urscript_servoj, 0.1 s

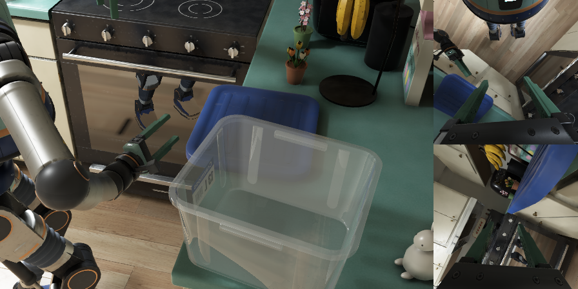R joints 0 78 -61 119 -101 -53 41, 392 -254 21, 90 43 8, 21 -26 -94, 54. L joints 126 6 -89 85 126 -97 82, 346 -34 270, 0 0 -100, 0 100 0, 80. Torso joints 365. Camera -68 -1200 807, 42 66 -62, 85 -52 2
servoj([0.0019, 1.3567, -1.0619, 2.0759, -1.7713, -0.9204, 0.7236]) # right
rq_move(82) # right
servoj([2.1999, 0.1036, -1.5591, 1.4827, 2.1918, -1.6921, 1.4227]) # left
rq_move(0) # left
set_torso([0.365])

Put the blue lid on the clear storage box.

servoj([-0.0701, 1.2909, -1.0874, 1.9883, -1.7765, -1.1311, 0.6988]) # right
